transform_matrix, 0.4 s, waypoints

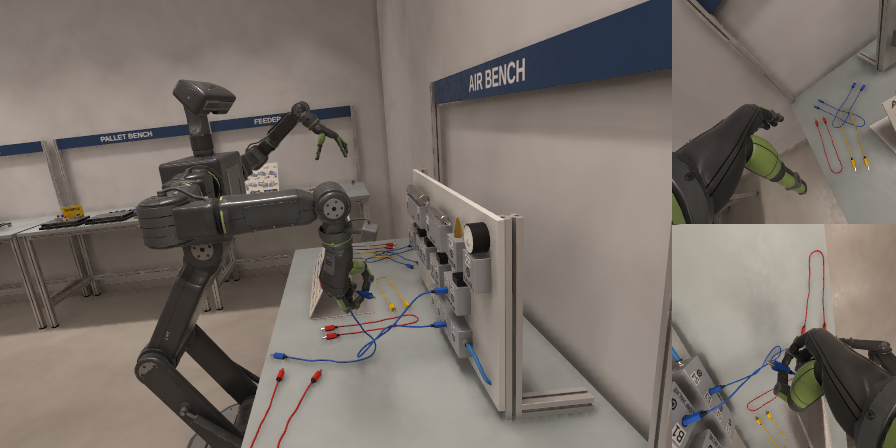R 438 -470 198, 53 47 -71, -62 -35 -70, 2, tips 18 34 106, 19 57 108, 7 45 63, -10 43 56, -22 42 51. L 404 447 412, -1 0 -100, -100 1 1, 96, tips 15 12 123, 21 -106 124, 4 -106 125, -13 -107 122, -28 -104 102. Base. Camera 398 -1228 554, 0 97 -25, 99 -2 -11
right matrix: 0.581 -0.619 0.528 0.438 -0.807 -0.355 0.473 -0.470 -0.106 -0.700 -0.706 0.198; gripper: 0.002; thumb: 0.018 0.034 0.106; index: 0.019 0.057 0.108; middle: 0.007 0.045 0.063; ring: -0.010 0.043 0.056; little: -0.022 0.042 0.051
left matrix: -0.006 -1.000 -0.007 0.404 -1.000 0.006 -0.005 0.447 0.005 0.007 -1.000 0.412; gripper: 0.096; thumb: 0.015 0.012 0.123; index: 0.021 -0.106 0.124; middle: 0.004 -0.106 0.125; ring: -0.013 -0.107 0.122; little: -0.028 -0.104 0.102
base: 0.000 0.000 0.000

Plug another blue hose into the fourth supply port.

right matrix: 0.763 -0.307 0.568 0.515 -0.643 -0.438 0.628 -0.465 0.056 -0.845 -0.532 0.134; gripper: 0.000; thumb: 0.018 0.040 0.103; index: 0.020 0.050 0.104; middle: 0.007 0.044 0.063; ring: -0.011 0.042 0.056; little: -0.021 0.042 0.051
left matrix: -0.006 -1.000 -0.007 0.405 -1.000 0.006 -0.006 0.447 0.006 0.007 -1.000 0.412
